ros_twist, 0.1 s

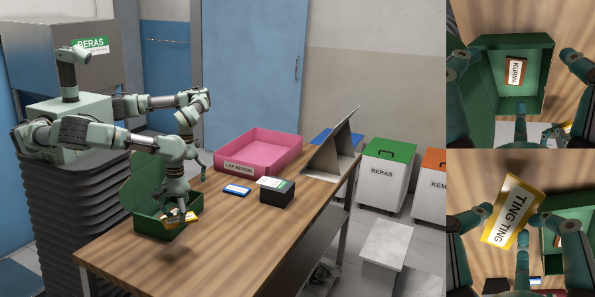R 583 -106 977, 1 0 -100, -80 60 0, 40, tips 0 -49 147, 17 11 143, -10 11 144. L 471 114 989, 1 -6 -100, 86 52 -3, 115, tips 0 66 147, 57 -33 146, -57 -33 147. Base. Camera 1236 -998 1664, -44 81 -38, 88 48 1

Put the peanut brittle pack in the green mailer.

right_twist: {linear: {x: -0.126, y: 0.109, z: 0.011}, angular: {x: -0.01, y: -0.08, z: 0.79}}
right_gripper: {position: 0.025}
right_thumb: {thumb_x: 0.000, thumb_y: 0.000, thumb_z: 0.000}
right_index: {index_x: 0.000, index_y: 0.000, index_z: 0.000}
right_middle: {middle_x: 0.000, middle_y: 0.000, middle_z: 0.000}
left_twist: {linear: {x: 0.073, y: 0.134, z: -0.036}, angular: {x: 0.00, y: 0.06, z: 0.64}}
left_gripper: {position: 0.117}
left_thumb: {thumb_x: 0.000, thumb_y: 0.000, thumb_z: 0.000}
left_index: {index_x: 0.000, index_y: 0.000, index_z: 0.000}
left_middle: {middle_x: 0.000, middle_y: 0.000, middle_z: 0.000}
cmd_vel: {linear: {x: 0.000, y: 0.000}, angular: {z: 0.00}}
